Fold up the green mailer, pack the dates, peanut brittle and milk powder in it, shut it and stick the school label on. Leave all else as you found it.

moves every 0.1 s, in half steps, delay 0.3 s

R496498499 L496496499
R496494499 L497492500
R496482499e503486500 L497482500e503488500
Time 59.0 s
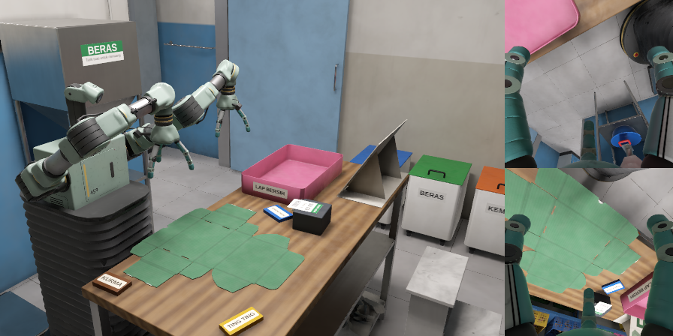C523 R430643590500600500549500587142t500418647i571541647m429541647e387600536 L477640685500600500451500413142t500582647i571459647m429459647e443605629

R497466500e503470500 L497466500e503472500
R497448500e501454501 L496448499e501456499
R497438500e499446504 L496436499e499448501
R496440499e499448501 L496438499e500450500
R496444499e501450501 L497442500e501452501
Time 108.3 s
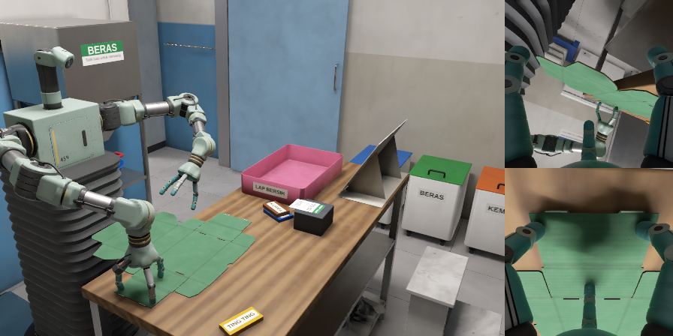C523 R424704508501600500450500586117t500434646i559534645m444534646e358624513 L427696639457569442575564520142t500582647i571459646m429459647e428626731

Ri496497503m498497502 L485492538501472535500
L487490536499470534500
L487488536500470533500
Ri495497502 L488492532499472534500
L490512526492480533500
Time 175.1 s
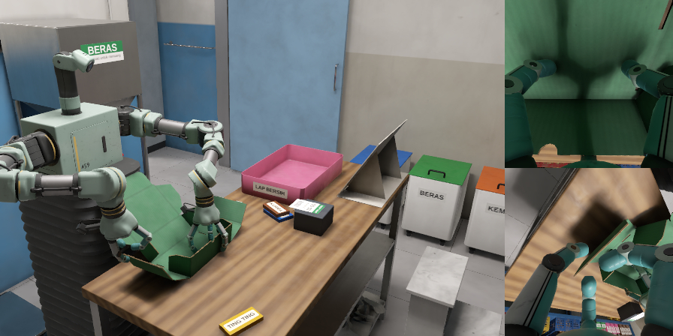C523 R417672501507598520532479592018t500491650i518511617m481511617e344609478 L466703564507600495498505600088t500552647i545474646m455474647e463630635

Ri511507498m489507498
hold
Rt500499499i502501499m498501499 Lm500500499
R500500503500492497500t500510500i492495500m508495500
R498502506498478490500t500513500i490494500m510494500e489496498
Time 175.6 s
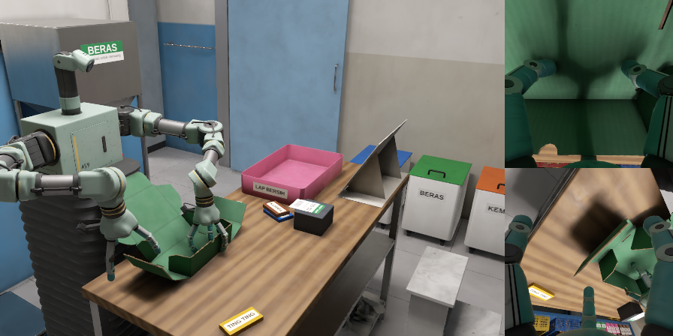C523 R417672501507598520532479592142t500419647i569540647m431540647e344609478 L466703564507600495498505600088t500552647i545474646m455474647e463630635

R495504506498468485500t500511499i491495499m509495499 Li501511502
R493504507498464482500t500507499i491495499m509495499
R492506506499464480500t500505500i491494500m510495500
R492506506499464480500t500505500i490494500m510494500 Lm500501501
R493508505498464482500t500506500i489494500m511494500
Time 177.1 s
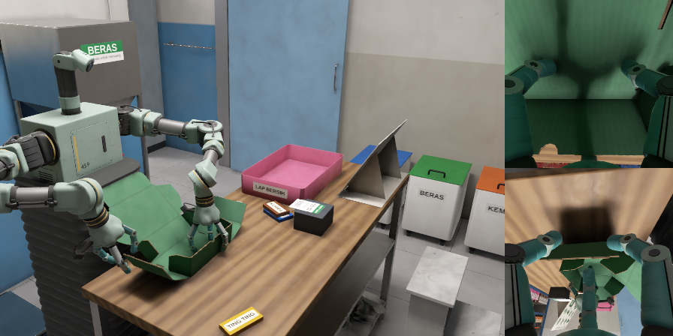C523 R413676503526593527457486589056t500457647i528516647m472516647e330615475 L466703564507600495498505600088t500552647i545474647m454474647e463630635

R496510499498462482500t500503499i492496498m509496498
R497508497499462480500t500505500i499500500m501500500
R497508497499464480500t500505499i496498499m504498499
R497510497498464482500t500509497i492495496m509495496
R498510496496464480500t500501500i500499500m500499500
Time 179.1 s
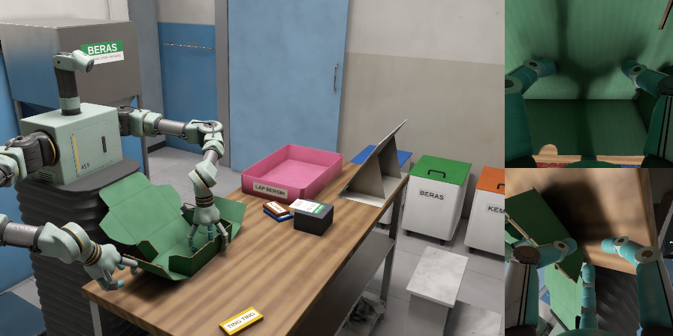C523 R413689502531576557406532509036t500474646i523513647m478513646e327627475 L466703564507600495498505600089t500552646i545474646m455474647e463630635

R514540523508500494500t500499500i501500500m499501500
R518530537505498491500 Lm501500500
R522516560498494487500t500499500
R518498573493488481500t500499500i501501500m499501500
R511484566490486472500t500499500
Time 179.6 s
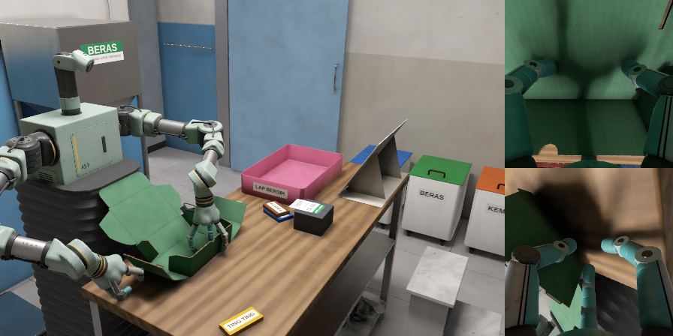C523 R416698507534571562407535511037t500474646i523513647m477513646e329634475 L466703564507600495498505600088t500552647i545474646m455474647e463630635

R500482551491486468500t500496500i503502500m497502500
R495484536490486469500
R493490529488486471500 Lm501500500
R494488527487486472500t500497501
R492494527487488472500t500495501i503502500m497502501
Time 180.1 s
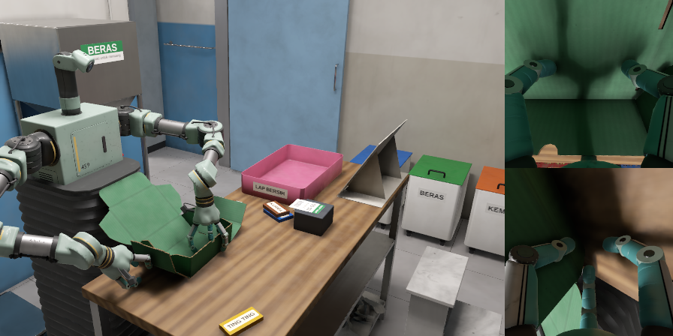C523 R419697520541567562415552501042t500471646i525515647m475515646e329636476 L466703564507600495498505600088t500552647i545474646m455474647e463630635

R492498527486492471500t500494501
R492502527486494471500t500495500i502501500m498501500
R490502529486494471500
R490504529489500477500t500492500i505503500m495503500 Lm501499500
R489506530495510482500t500491500
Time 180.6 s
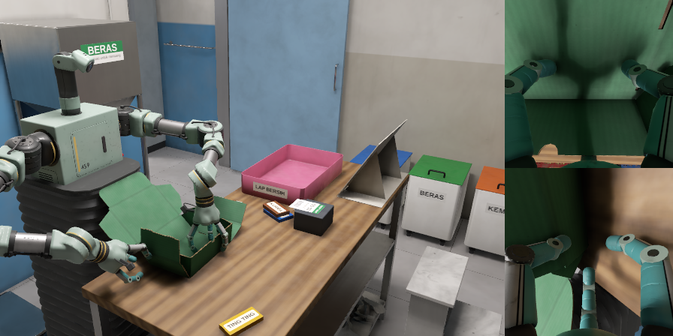C523 R417696526550563559429569487051t500466647i529517647m472517647e323637476 L466703564507600495498505600088t500552647i545474646m455474647e463630635

R488510529501518487500
R486510531505520488500m498501500
R490506526505516491500e490502502
Rt500499500e497498500 Lm500501500
Rt500501500 Lt500495501
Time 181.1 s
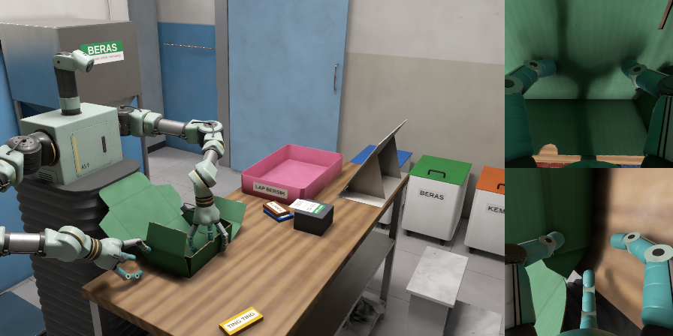C523 R414697531563557552440579486064t500457647i534519647m467519647e317639476 L466703564507600495498505600088t500552647i545474646m455473646e463630635

R502500504
Rt500502500
Rt500502500
Rt500502500
Rt500502500
R502500504500502500500t500500501i501501500m498501500
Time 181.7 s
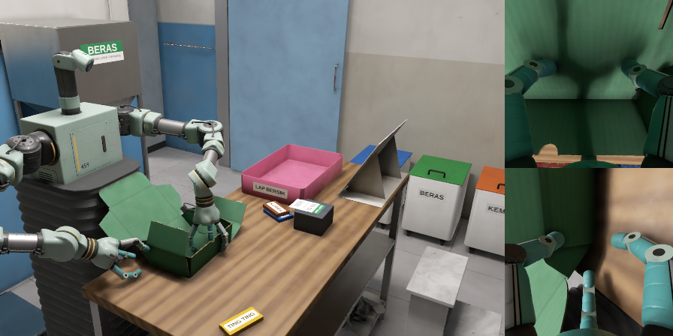C523 R413698534568554550442581491064t500458646i534520647m466520647e316639476 L466703564507600495498505600088t500552647i545474646m455474646e463630635

R502502510500508500500t500499500 Li500511502
R504500514500514497500
R504498517501516496500i501500500
R505498518501520493500
R505498521501526493500
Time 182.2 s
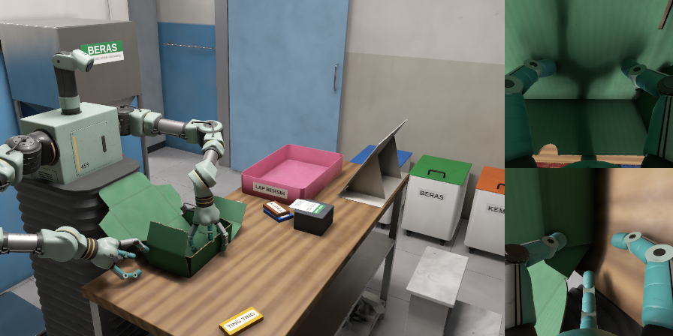C523 R413698534568554549442581492064t500460647i534520647m465520647e315639476 L466703564507600495498505600088t500552647i545474646m455474646e463630635

R507496522504532493500t500496501i502501500m498501500
R505492521515532495500e472578531
R505490518527526497500t500501500i498499499m502498499e474568533
R508492512534514501500t500506499i492495498m508495498e479546524
R513494506536504502500t500511497i485492496m515491496e494520510
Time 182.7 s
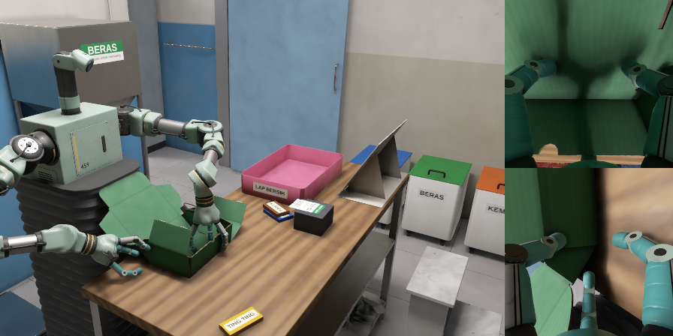C523 R414698537578551537445583503065t500460646i535520647m464521647e310653480 L466703564507600495498505600088t500552647i545474647m455474646e463630635

R517496502536498502500t500513497i484491496m516490496
R520494499534496504500t500508498i491495497m510494497 Lm500500501
R524486494534496504500t500505500i496497500m506496499
R529476491534500504500i500500502m501498501
R526470491533502508500t500498502i503502503m498499502 Lm501500500
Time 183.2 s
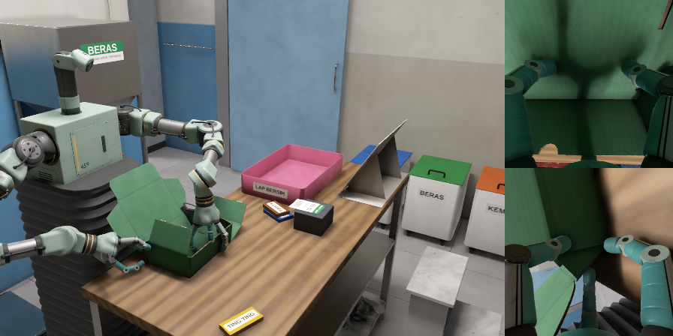C523 R416696540582542539446579529042t500469644i523514643m475515644e307662485 L466703564507600495498505600088t500552647i545474647m455474646e463630635

R521470497532504515500t500496502i504502502m496500502 Lm502500500
R517470502532504518500t500496502i504502501m496500501
R514474502529504518500i504502501e533448481
R510482501t500498501m498500501e526458486
R507490501507502507500t500500501i501500500m500498500e515476492 Lm502501500
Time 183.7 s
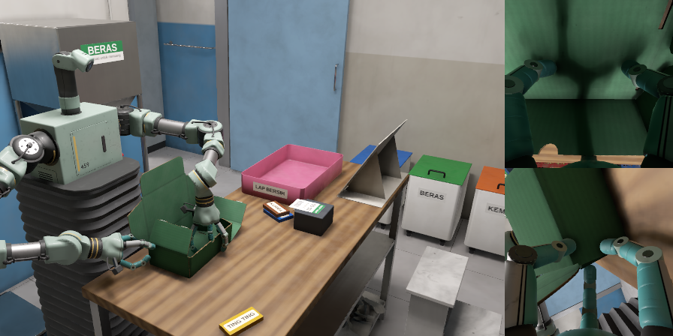C523 R421692538580534549442565549037t500473645i522513645m477515645e313654480 L466703564507600495498505600089t500552647i545474647m454474647e463630635

Ri499500500m500497500e504496498
Ri499500500
Li500510501m501501499
R503498505496498502500
R506496511488494508500t500499500
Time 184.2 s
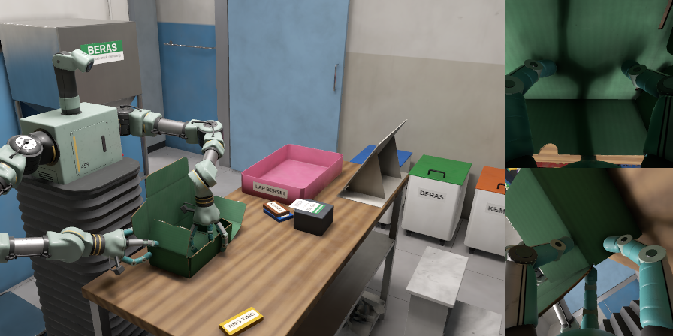C523 R423688538578534552438553558045t500470647i526514646m475519646e317646478 L466703564507600495498505600088t500552647i545474647m455474647e463630635

R511492515478492513500
R515490516471492514500
R515494513468492512500m500498500
R513506509470488500500 Lm500500501
R513518506471484490500
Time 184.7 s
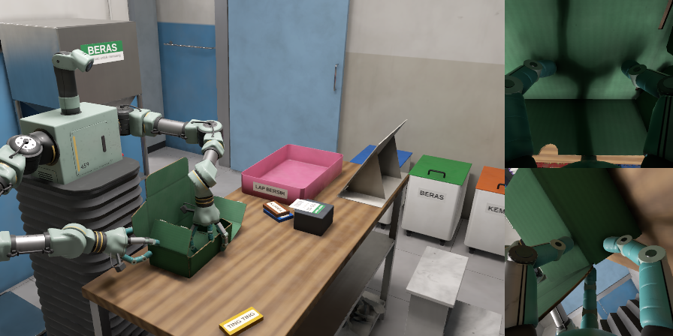C523 R423688539575540552435554553044t500470647i525515646m474517646e319646478 L466703564507600495498505600088t500552647i545474646m456475646e463630635

R512528505474482485500 Lm500500501
R512530505475484486500 L495542512497500497500t500501501i505507502m495497500
R510524504484488491500 L494532510489502503500t500513501i515502502m486491500
R509518505i500500501 L491520510478504510500t500518500i519499501m483489499
L488508511470506516500t500521500i520496500m489493499
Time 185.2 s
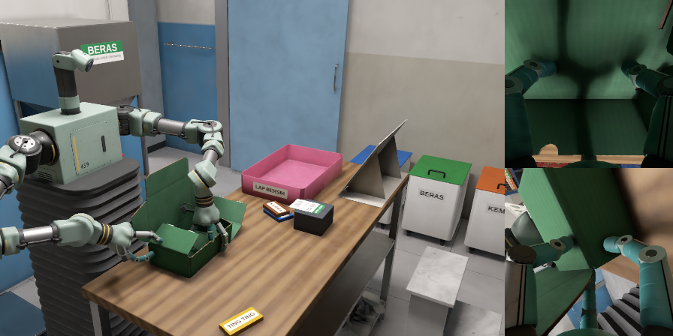C523 R425689540572550549432566533046t500469646i526515646m472517647e323646477 L466703564507600495498505600088t500552647i545474646m455474647e463630635

L485500511466506520500t500522499i505492499m497499500
L486494509464504522500t500519498i497493499m502502500
L488488508464504522500t500516497i495495499
L489484506464504522500t500512497
L488478505464504522500m502501500
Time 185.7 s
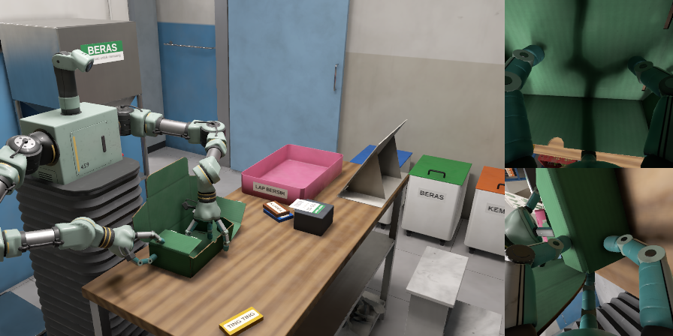C523 R426691540572549549434571524048t500467647i526515647m472516647e324646477 L465701563499599483502517599120t500562648i564471648m439464646e465633643

Rm501499500 L489474503464504522500t500503499
L490470502466506520500t500499500
L492468500467506522500t500490502i496502500m506503501
L490470496470506519500t500485503i490505501m511506502
L483480480477502514500t500482503i485508502m517509502
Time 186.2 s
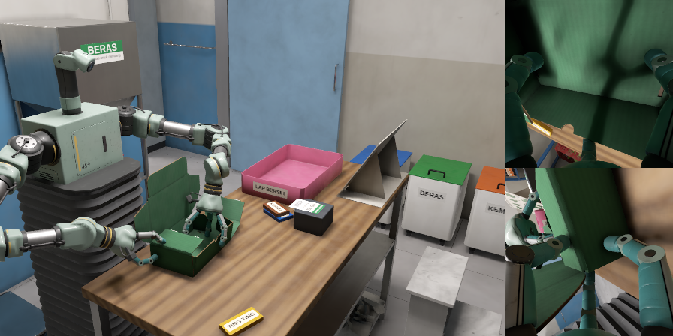C523 R426691540572549549434571524048t500466647i526515647m472516647e324646477 L462696564482590461500540592127t500578645i559466647m441466646e466640657

L475490462484502509500t500499500i504498499m498497500
L467498449488502508500m496494499
L469504451493504502500t500511499i513493499m492491499
R499508504503502503500 L478510467501510490500t500507500i513490499m492493499
R500506508509502502500 L488516481510518480500i516487498m494495499
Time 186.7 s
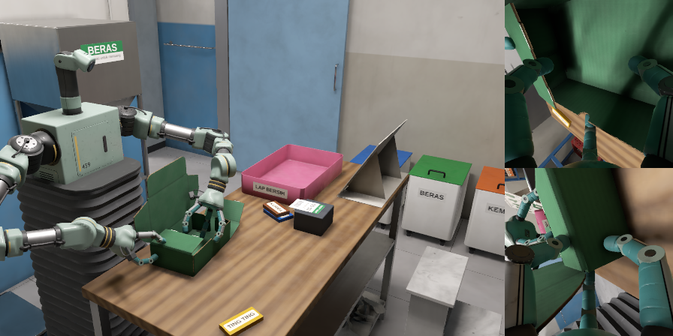C523 R426691540572549549434571524049t500466647i526515647m472516647e324646477 L459691560470578445497557582105t500561648i549471648m444471648e465647662

R500504508510504501500 L497520492514524472500i515488497
R499500507511504499500 L497520495517526469500t500502500i513490497
R499498507511504497500 L494520492519524469500t500507499i516490495m498500500
R499496507513504498500 L494522489521524470500i518491495m499500501
R499496504514504499500 L499522486524522473500t500509499i511494496
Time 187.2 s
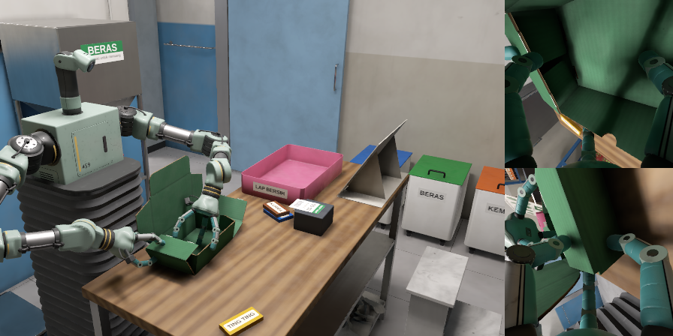C523 R426691539572548549434570528051t500467647i529517647m471517647e323647478 L456693553471581448509556582130t500573647i560465648m433460646e464646654

R499494504516504501500 L501522484525522474500t500511498i507496497m500500502
R499492504515506498500 L499522483525522474500t500511497i502499499
R497490503514506499500 L495520479524520476500t500511497i496503503m500500502
R498494506511504499500 L490518472521516479500i493505504
L482514466519512485500m502500501
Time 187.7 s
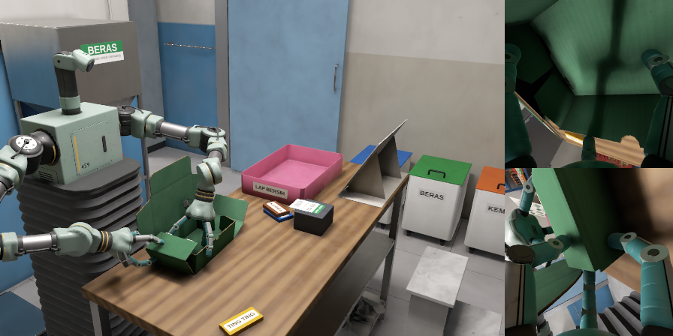C523 R425690539575542551436568537052t500467647i531517648m472517647e321648478 L455697551481593468533537587142t500577647i578454643m429459646e464637640

R500498506503502500500 L478510464512508489500t500497502i496503502m504500502
R500496506504502501500 L478506467508504494500t500494502i498501501m504500501
R500498508507502501500 L478502470m505500501
R502500510509502502500 L479502473t500496501
L482502481i499495499m504499501
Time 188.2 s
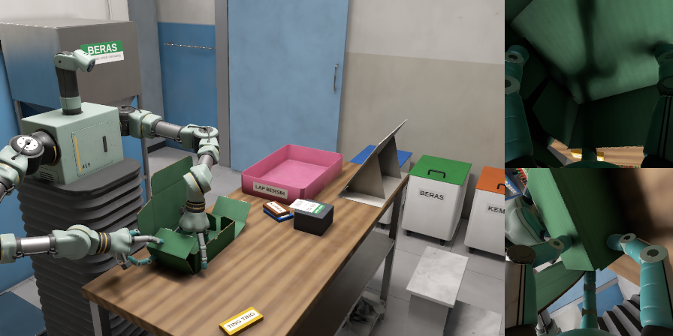C523 R425689539577538552438565544051t500467647i530517648m472518647e320648478 L454701544491598485547517587142t500588645i573460646m427459646e459631623

Lt500498501i499490499
R505504515503498503500 Li499487498
Li500485498
Lt500497501i500484497
Li501483497m503499501
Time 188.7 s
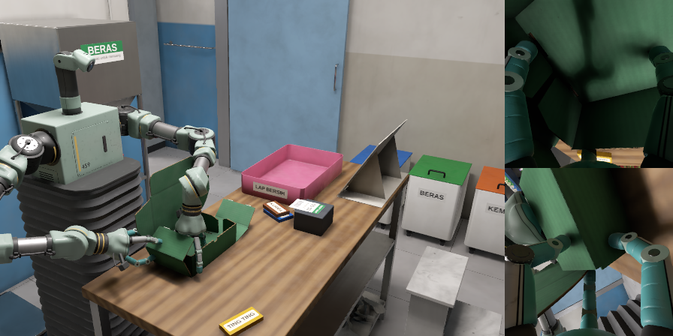C523 R425689538578535552439564548053t500466647i532518648m472517647e318648478 L452701540491599486549517586142t500583646i571469648m429460647e456632618

Li501481496
Li501480495
L490502496501492499500i501479495m502499501
L493502507503478500500t500498501i502478494
L498502520504464504500i502477494
L505504531506454505500i502476493m503501501
L511504536503454508500t500498500i498487498m504504502
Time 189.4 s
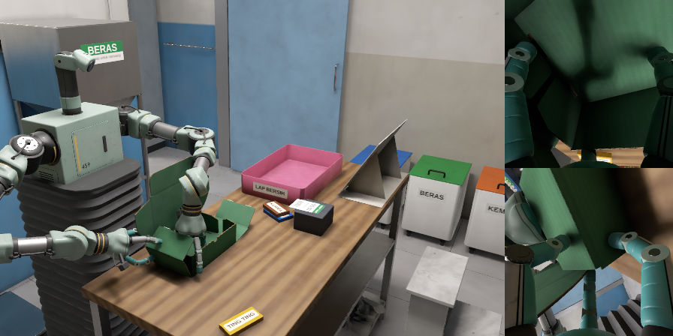C523 R425689539578536552439564548053t500465647i532517648m473517647e318648478 L452701541492599486548516586142t500581647i571467648m429458646e456632618

L515506537494458513500t500495501i491498502m509508504
L516508536484464521500i491502503
L513504533476476524500t500496501i493505502m507506502
L509504532469486526500m504503501
L507502528463492526500t500499500i498502500m503502500
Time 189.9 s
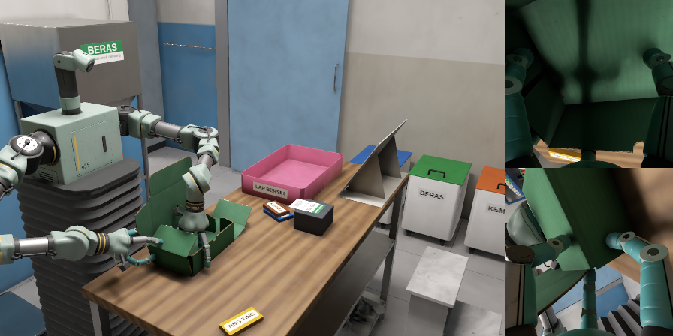C523 R425689539577536552439563547050t500466647i530515648m473517647e319649478 L454700546491598484523517596138t500576648i566460648m433461648e459632624

L506504527461494529500t500499500i497502500m504502500
L504504525461494529500t500499500i495503500m506503500
L503504524459494528500t500498500i493504500m507504500
L503506524459494528500t500497500i492505500m508505500
L504506522459496528500t500496500i491505500m509506500
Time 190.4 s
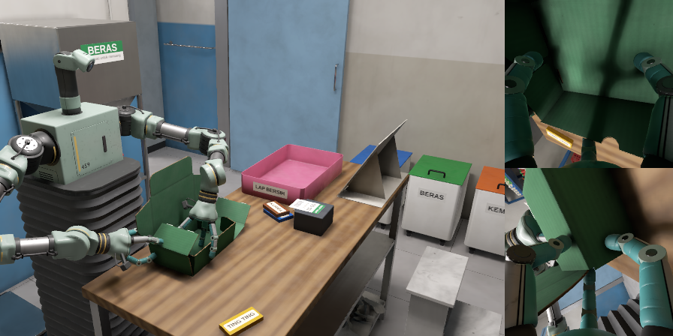C523 R425689540577536553438563548049t500467647i529515647m472517647e319649478 L457697551476590463511540591120t500567649i559466650m441465649e464639641

L505504521459496528500t500494499i491506499m510507499
L507504519459496528500t500494499i490506499m512508499
L508500521460496526500t500494499i492505498m512507499
L510498522466496523500t500497499i497502498m510505498
L505496518477498514500t500498499i499500498
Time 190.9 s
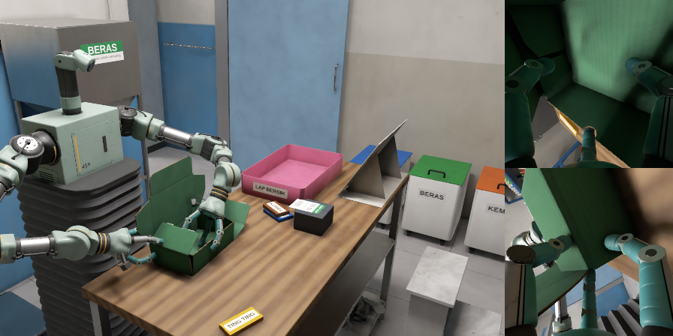C523 R425689540577536553438563548048t500467647i528515647m472517647e319649478 L459695555462571441499564577097t500556648i546473649m448470649e463652657

Lt500503499i507496499m499498499
Lt500512499i514492499m489492499
Lt500518500i519489500m481487499
Lt500517500m481487498
Lt500518500m490493499
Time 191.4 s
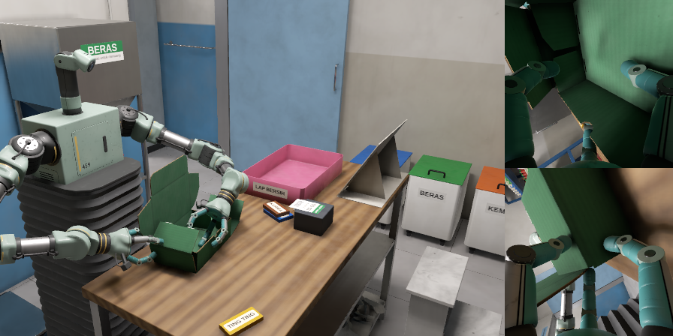C523 R425689540577536553438563548048t500467647i526515647m471517647e319649478 L461694558455554429489576564089t500553646i544475647m452474647e459662665

R499498504 L497500503500500500500t500522498m501500500
Lt500524496m504503501
L497504503t500525495m505503501
Lt500523494m504502501
Lt500523494
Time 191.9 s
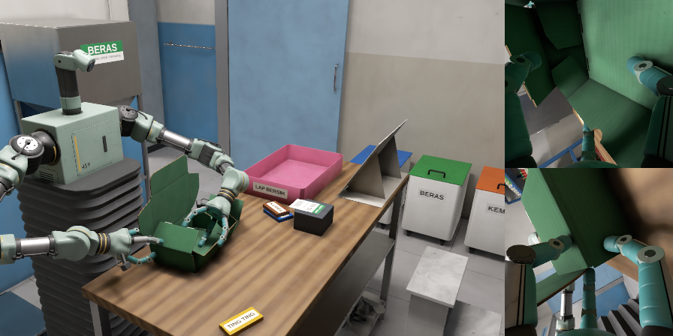C523 R425689540577536553438562548048t500467647i526515647m471517647e319649478 L461692558455553428489577563121t500561649i561465647m435462646e459661665

Lt500522494m503501501
R502498504 L498516506t500522494
R502498504499500499500 L496522507t500522493m503500500
L496526507501500501500m503500500
Lt500523493
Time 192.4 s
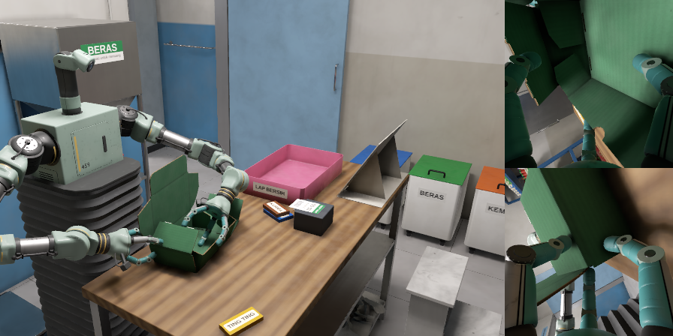C523 R425689540577536553438562548048t500467647i526515647m471517647e319649478 L461692557455553428488577563122t500566647i561465647m438465647e460661665

Lt500525494
R502498504 L498520506501500499500
hold
hold
R505498515501494496500e528476493 L496520507498498496500t500509500i498501501m504503501
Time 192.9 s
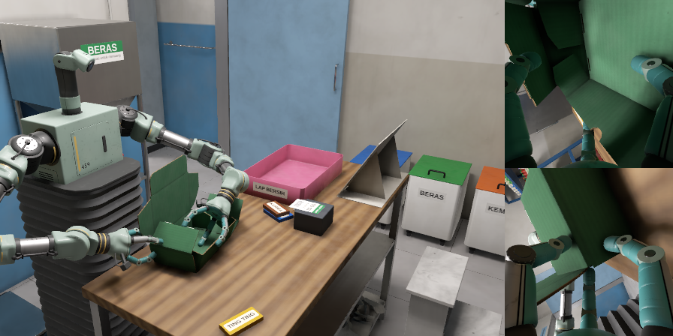C523 R425689540577535553439563547048t500467647i526515647m471517647e319649478 L461692558455553428488576564120t500563646i561465647m439464646e459661665

R505498515502492494500e547444486 L494520510497494492500t500500501i492505501m509506501
R504500504500492494500m502499499e556420483 L494518510494492489500t500495501i486508502m515509502
R505500491497494492500t500499500i502502500m499500500e552424487 L493512507489490485500t500499501
R504500490497492489500t500494500i507505500m494503500e552434493 L492508506488488484500t500501500i493504500
R504502496499488486500t500493500e548456497 L492506506489490488500t500504500i499501499m504503500
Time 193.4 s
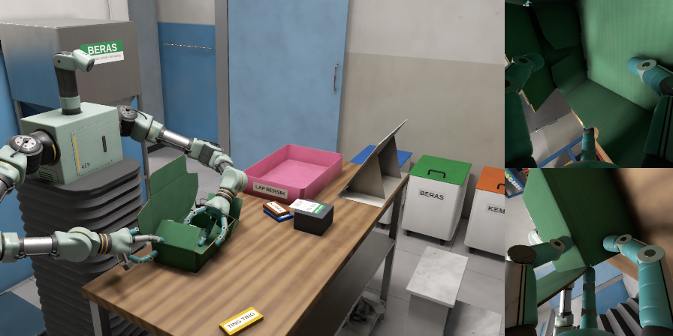C523 R426689542576533556439564546045t500469647i526514647m473516647e323646477 L460693559458554427488576564109t500557647i556468648m443467647e459661666

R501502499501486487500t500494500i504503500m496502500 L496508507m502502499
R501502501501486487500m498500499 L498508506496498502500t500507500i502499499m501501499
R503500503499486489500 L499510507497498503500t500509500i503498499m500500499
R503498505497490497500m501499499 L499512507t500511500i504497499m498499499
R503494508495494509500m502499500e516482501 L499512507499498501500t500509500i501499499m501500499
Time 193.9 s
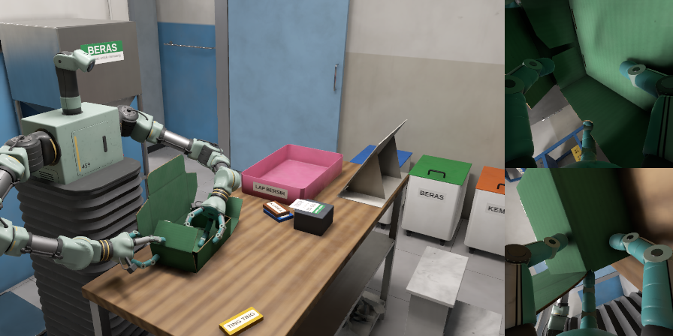C523 R426690540574527561441570541061t500462647i532519647m466520647e333633476 L460694560467553422491581558092t500550647i548473648m450471648e457664673

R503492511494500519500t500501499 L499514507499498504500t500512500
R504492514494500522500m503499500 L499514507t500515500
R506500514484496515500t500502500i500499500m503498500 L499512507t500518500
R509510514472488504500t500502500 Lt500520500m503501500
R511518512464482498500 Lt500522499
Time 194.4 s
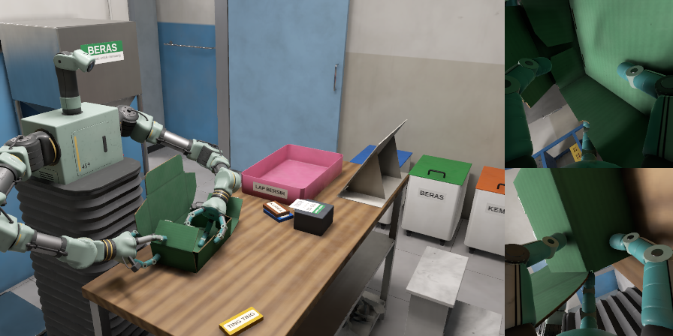C523 R427689541570531564437569536062t500461646i532519647m466520646e336629476 L460695560467551421487581557093t500547646i550471647m448471646e457666674

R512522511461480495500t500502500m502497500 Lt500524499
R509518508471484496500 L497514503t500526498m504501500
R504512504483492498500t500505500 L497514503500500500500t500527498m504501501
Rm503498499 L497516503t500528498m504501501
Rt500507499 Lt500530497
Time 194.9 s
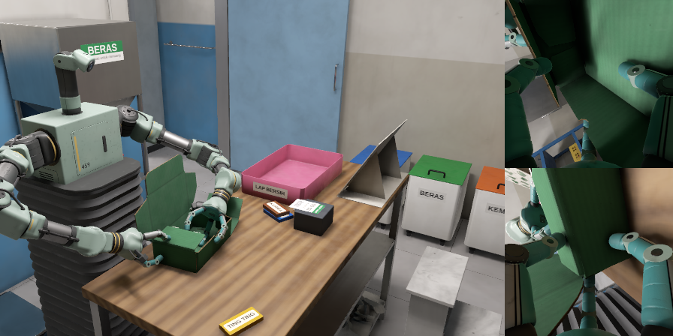C523 R429692543563546563433574513061t500459647i532518647m467519647e344622477 L460695561466550420487581557095t500549646i550471646m448471646e456666674

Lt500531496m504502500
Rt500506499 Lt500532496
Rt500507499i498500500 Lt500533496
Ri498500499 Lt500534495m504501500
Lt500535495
